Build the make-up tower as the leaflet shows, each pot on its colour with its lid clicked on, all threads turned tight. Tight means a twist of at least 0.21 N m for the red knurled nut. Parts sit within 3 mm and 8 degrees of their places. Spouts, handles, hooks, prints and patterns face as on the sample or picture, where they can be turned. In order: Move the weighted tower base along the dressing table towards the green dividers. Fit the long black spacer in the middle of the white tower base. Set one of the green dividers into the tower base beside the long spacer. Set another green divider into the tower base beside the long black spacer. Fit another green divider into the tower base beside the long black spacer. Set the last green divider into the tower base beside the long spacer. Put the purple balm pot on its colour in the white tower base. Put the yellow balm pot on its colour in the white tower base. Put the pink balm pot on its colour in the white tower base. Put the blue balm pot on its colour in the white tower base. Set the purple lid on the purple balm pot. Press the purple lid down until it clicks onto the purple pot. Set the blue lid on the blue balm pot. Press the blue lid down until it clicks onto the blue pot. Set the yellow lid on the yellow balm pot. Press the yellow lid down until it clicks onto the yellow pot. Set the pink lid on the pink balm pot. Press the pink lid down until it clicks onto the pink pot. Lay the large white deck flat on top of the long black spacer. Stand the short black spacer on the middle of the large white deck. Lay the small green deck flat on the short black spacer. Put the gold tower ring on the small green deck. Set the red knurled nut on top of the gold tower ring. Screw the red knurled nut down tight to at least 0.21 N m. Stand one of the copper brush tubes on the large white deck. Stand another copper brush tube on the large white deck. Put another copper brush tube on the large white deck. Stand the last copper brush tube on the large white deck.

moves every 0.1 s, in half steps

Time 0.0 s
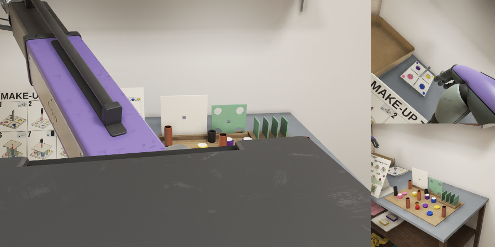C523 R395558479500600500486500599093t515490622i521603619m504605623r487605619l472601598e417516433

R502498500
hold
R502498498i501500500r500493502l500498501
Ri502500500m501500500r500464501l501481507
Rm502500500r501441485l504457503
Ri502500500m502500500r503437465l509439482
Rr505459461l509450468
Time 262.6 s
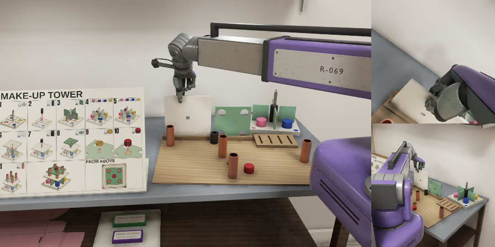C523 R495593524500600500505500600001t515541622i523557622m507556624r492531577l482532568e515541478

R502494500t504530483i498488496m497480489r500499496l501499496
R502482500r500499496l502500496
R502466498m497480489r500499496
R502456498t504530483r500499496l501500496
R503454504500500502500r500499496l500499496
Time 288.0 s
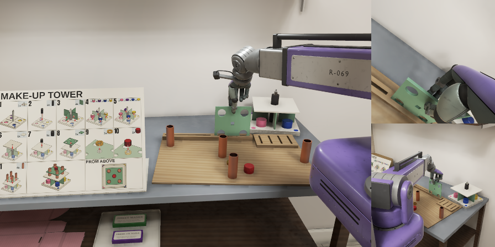C523 R543602523500600500504500600009t515536622i523559622m506560623r491532578l482532570e558549473

R502498500t500503500i500502500m500496500
Rt500504500i500503501m500496500
Rt500499500m500501500
Rm500501500
Ri500499500
hold
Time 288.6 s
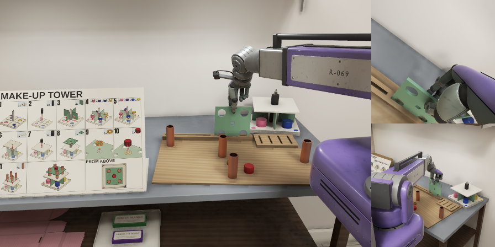C523 R543602523500600500504500600008t515537622i523560622m506558623r491532578l482532570e558549473

hold
Ri500499500
hold
Ri500499500
Ri500497499
Ri500496499
hold
Ri500502501
Ri500502500
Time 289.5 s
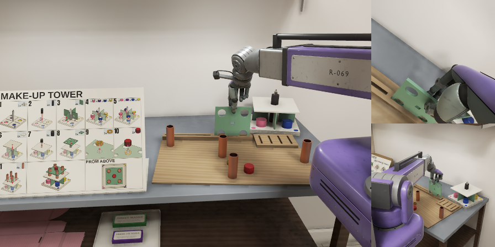C523 R543602523500600500504500600006t515536622i524557622m506558623r491532578l482532570e558549473

Ri500498500
Ri500498499
Ri500502501
Ri500501500
Ri500497499
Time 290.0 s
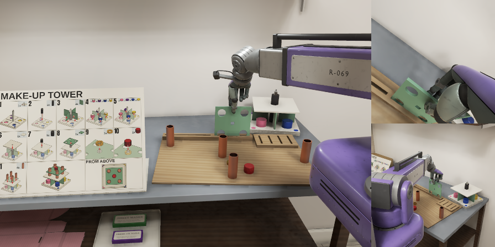C523 R543602523500600500504500600007t515536622i524558622m506558623r491532578l482532570e558549473

Ri500496499
Ri500502501
Rt501503499i500507501m500498499
R502496500t502512495i499502500m500494497r500499497l501500498
R502486500t503522491i498493498m499488495r500499496l502499496
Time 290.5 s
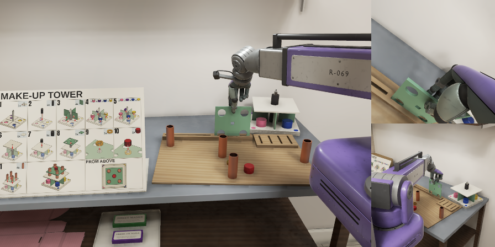C523 R543602523500600500504500600005t515538621i524560622m506557623r491532578l482532570e558549473

R502472498t503523490i498489497m499486494
R502458498r500499496l502500496
R504452499t502520491m499485493r500499496l502500496
R517452506501510510500r500499496
R532458512503520522500m498487493r500499496l501499496
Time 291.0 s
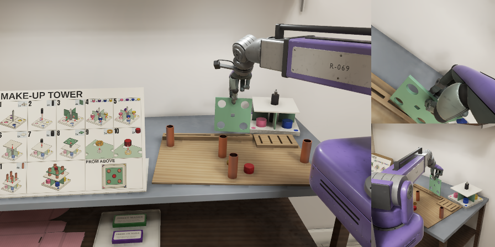C523 R543593523498600500506500600001t516541621i523557622m508555623r492530572l484531563e559541473

R551466522503534536500r500499496l500499496
R564476528500542546500
R571486531497546551500i499493498r500499496l500500497
R571490531493548551500r500499496
R571494531489546552500
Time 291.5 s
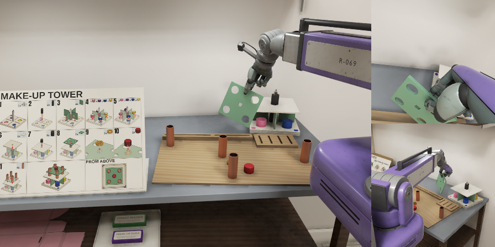C523 R557587530461592506539511591001t517541621i523557622m509555623r492529567l483530558e577539477

R571498531485544554500r500500496l500501499
R571500531481540555500
R570502529477538553500
R568502529475534554500
R569504531471532556500
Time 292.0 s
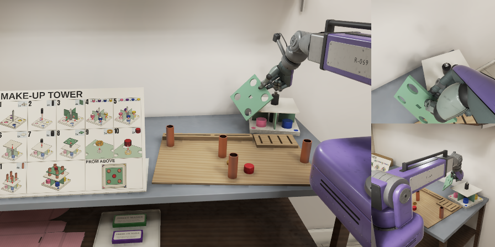C523 R573587538426566512554549568001t517540621i523557622m509555622r492529565l483531557e600541486

R567504532469528556500
R567504532467524557500
R567506532463520557500
R567508532461516558500
R565510532461510558500
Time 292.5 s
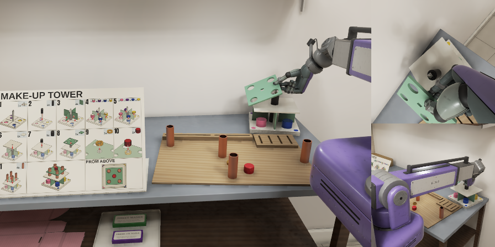C523 R589587547405526516530588537001t517540621i523557622m509555622r492529564l483531557e626549500

R562512530461506558500
R560512530463502555500
R556516529464500551500
R543516521473498540500t500522489i499494498r500500498
R526516511483498524500
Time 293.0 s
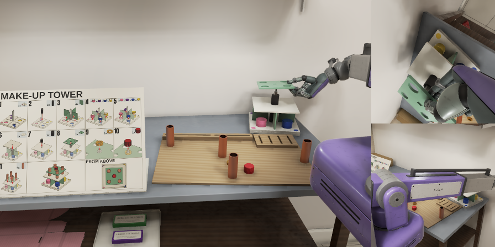C523 R603590555402486516487599506001t517540622i523557622m509555622r492529564l483531557e649564517

R510510503493498511500
hold
hold
R500498498500500500500
hold
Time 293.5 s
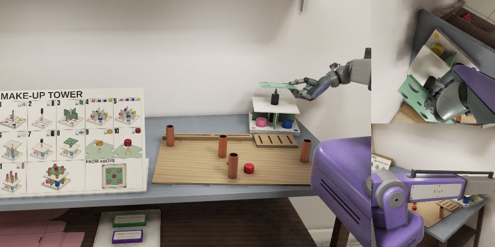C523 R604591555403482516482598503001t517540621i523557622m509555622r492529564l483531556e651567519

R502498498504500499500
R502498498511502494500
R501500496519504489500
R499502496521504487500
R499502496517504490500
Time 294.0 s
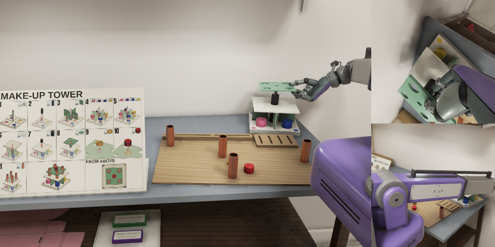C523 R604592555402487516490598515001t517540621i523557622m509555622r492529564l483531556e650566516

R500500498509502495500
hold
hold
hold
Rt499521489i500494498m496487493
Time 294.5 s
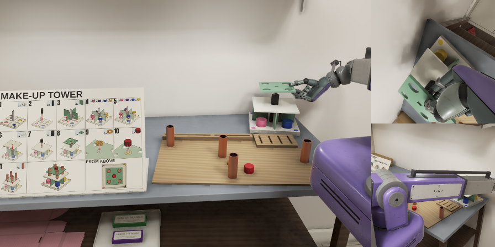C523 R604592555402488516491598518001t517540621i523557622m508555622r492529564l483531556e649566514

hold
R499498496m498488494
Rm504492496
hold
Rt499520490m502490495
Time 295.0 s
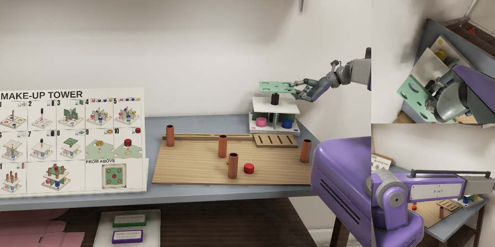C523 R604592555402488516491598518001t516541621i525558622m507556623r492529564l483531556e649566514

Ri498493498m499487494
hold
R500496498500500498500
R500496498497500496500
R500494500495500495500
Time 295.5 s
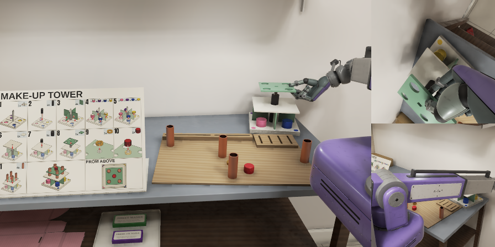C523 R604592555402490517493598516001t516541621i524559622m505555623r492529564l483531556e649565514

R500496500495500495500
R500500498
R500506498
R500510498
R500510498
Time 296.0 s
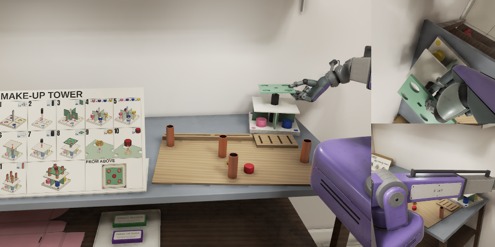C523 R604594555402492517495599515001t516541621i524559622m505555623r492529564l483531556e648565515

R500510498
R500510498
R502510498
R502510498t498519491i498491498m500488494
hold
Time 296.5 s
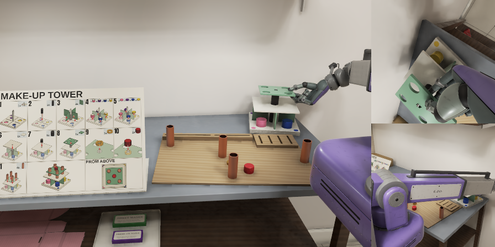C523 R604597555402492517495599515001t516541621i523559622m506555623r492529564l483531556e648568515

hold
hold
R500498500500502500500
R502498502500504500500
hold
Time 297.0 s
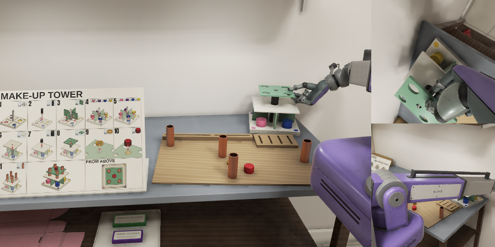C523 R604597555402492518495599515001t515540621i523557622m506555623r492529564l483531556e648568514

R500498500
hold
R499498496
hold
R502498498
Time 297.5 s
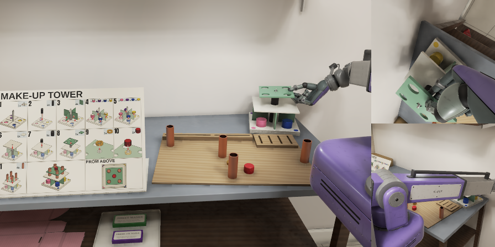C523 R604597555402493518495599515001t515540621i523557622m506555623r492529564l483531556e648568514

hold
R500498500
hold
hold
hold
R500500498499500496500
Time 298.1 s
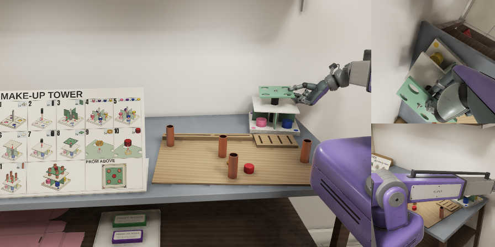C523 R604597555402493518495599515001t515540621i523557622m506555623r492529564l483531556e648568514

R500502498499500492500
R500502498499502490500
R500504498499502490500
R500504498499502490500
R500502498499502492500
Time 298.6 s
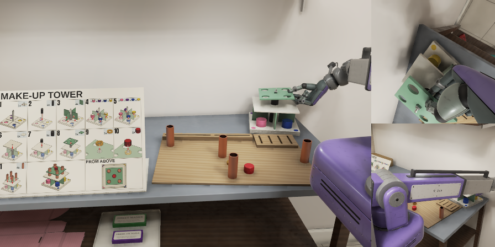C523 R604599555402501519503599513001t515540621i523557622m506555623r492529564l483531556e646566514

R500500498499500494500
hold
hold
hold
R500498500504500499500
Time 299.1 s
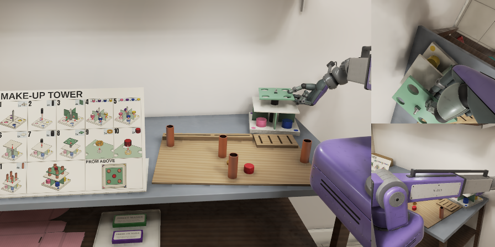C523 R604599555402503519506599513001t515540621i523557622m506555623r492529564l483531556e645565514

R500498502506500499500
hold
Rt499515493i500495499m499491495
Rt500505498i500498500m500497499r500500499
Rt500499500i500501500m500501500r500500501
Rr499500500
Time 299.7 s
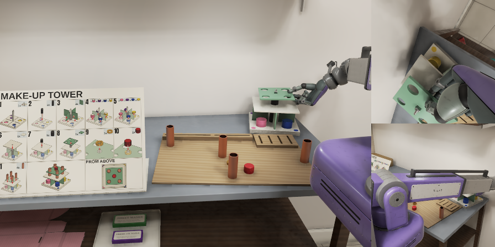C523 R604599556402503519506599515003t515539621i523558622m506556623r492529564l483531557e645565514

Rt500499500m500501500r500500499
Ri500501500m500501500r500500499
Rt500497500i500503501m500503500
hold
hold
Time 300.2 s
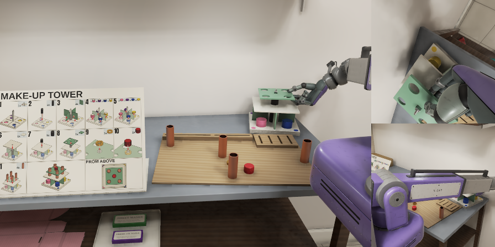C523 R604599556402503519506599515009t515536621i523561623m506559623r492529564l483531557e645565514

R502498498
hold
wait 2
R514498496
R528498494
R541498491
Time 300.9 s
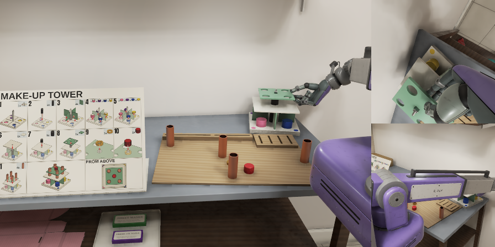C523 R608599555402503519506599515011t515535622i523562623m506560623r492529564l483531557e648566513

R547494488
R557478487m500501500r500500503l500500502
R563462486t500499500i500499500r499501506l500500508
R553460489m500501500l500500506
R537470491l500501507
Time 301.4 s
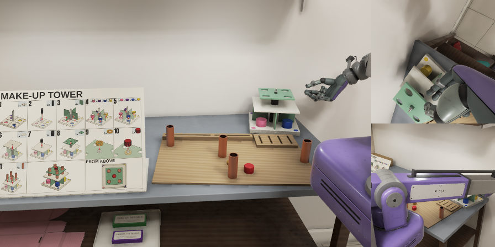C523 R621593552402503520507599515011t515535621i523561623m506561623r492529570l482531562e659561511

R518482496r500502505l500500503
Rr500502505l500500506
R500498498r500501503
Rr500501503l500500504
Rl500501502
Rt500498501i500502501l500501502
Rt500489503i500513502m499494496
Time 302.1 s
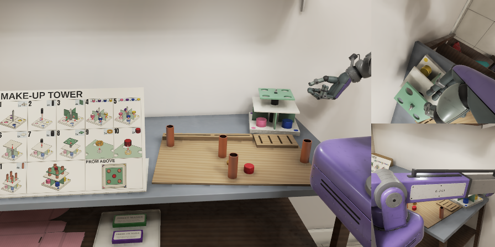C523 R623592552402503519506599515012t515534622i523561623m506561623r492532577l482531569e661559511

Rt500474503i497528500m499484486r500500501
Rt500464501i494536497m500479472
Rt500466498i494531495m499483471l500501501
Rt500477497m501490478
Ri497508497m501496492
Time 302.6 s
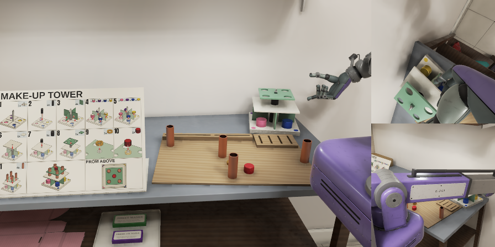C523 R623592552402503519506599515061t515494623i517601619m505538592r492532578l482532570e661559511

Ri498502499m501498495
hold
R495494495502500498500t500503500i499497501m500500497
R486488488503500492500t501507500i500494502
R468482470506500481500t501510500i500491503
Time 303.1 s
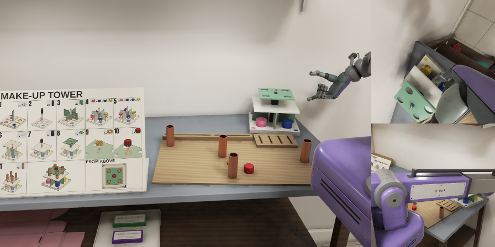C523 R621591551402505520509598516061t515493622i515601619m506536587r492532578l482532570e659558509

R445480451508498471500t500511500i500490503
R423478433513496458500t500510497i500490499
R403482424515494448500t499512490i499490492
R391482420516490439500t500510487i500489486
R383486424514488438500t500509488i501490485
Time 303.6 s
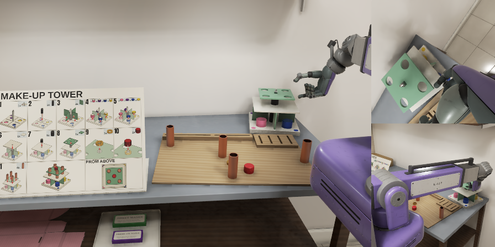C523 R601588535410540518544585528035t515511614i515584615m506536587r492532578l482532570e630543490

R382488431512486440500t501508491i502490490
R380490433513484442500t501506496i501496496
R385494434509482446500t501505497i501497499
R382496433507480447500t500501500i500498499
R386502428505480449500t500503500i501495499m500499498r500499498l501500499
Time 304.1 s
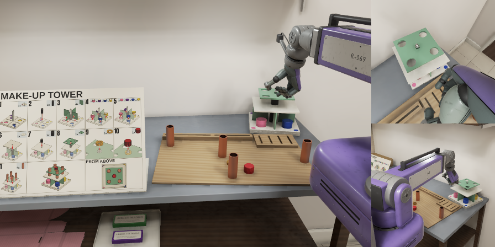C523 R572588518439578512574551543022t516520606i517576605m506536587r492532578l482532570e590535471

R389508424504478453500t500502499i500498500m501500500r500499500l501500500
R395518419502478453500t500503499i500498499m500500499r500499499
R398528415498478456500t500501499i499501500m500501501r499500500l500500501
R410540411497480458500
R425554407497480460500
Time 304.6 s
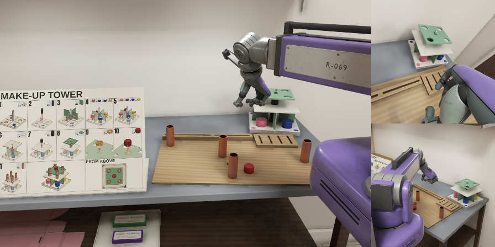C523 R546594496474596506579518558018t516522605i517574605m506536586r491531578l482532570e555540454

R445572406495480464500
R463588414494484471500
R475600433495488476500
R480608456496492484500
R487594479495494491500
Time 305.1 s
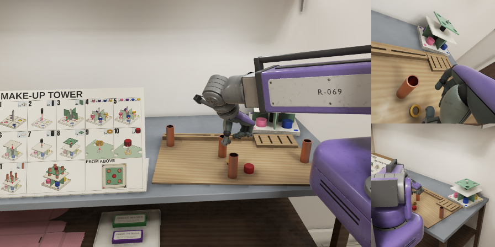C523 R537617477498600502573500568019t516522605i517574605m506536586r491531578l481532570e539561439

R495570491
R500538498
hold
hold
hold
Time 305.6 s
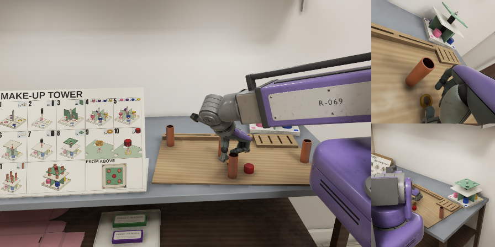C523 R536627476500600500572500569019t516522605i517574605m506536587r491531578l481532570e537569439

hold
hold
R502500502
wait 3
R502500500
R504504499
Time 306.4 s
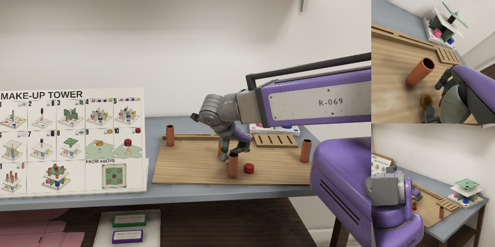C523 R536627477500600500572500569019t516522605i517574605m506536587r491531578l481532570e537569439

R504510499
R502512500
R502510500
R502510500
R502510500
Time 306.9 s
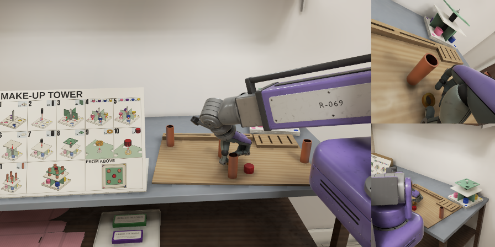C523 R536630477500600500572500569019t516522605i517574605m506536587r491531578l481532570e537571440

R502512500
R502510500
R502510500
R502510500
R502510500
